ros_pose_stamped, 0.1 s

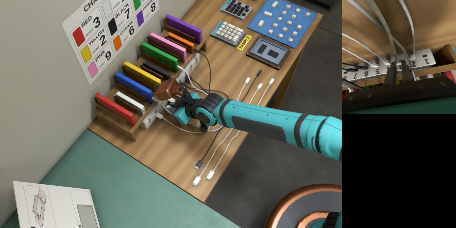R 786 -61 50, 76 -5 -65, 6 100 0, 15. Camera 380 472 1199, 30 -39 -87, -86 -51 -6
pose: {position: {x: 0.7865, y: -0.0613, z: 0.0497}, orientation: {x: 0.028, y: 0.909, z: -0.012, w: 0.416}}
gripper: {position: 0.0149}

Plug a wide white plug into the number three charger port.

pose: {position: {x: 0.7911, y: -0.0609, z: 0.0372}, orientation: {x: 0.028, y: 0.909, z: -0.012, w: 0.416}}
gripper: {position: 0.0000}
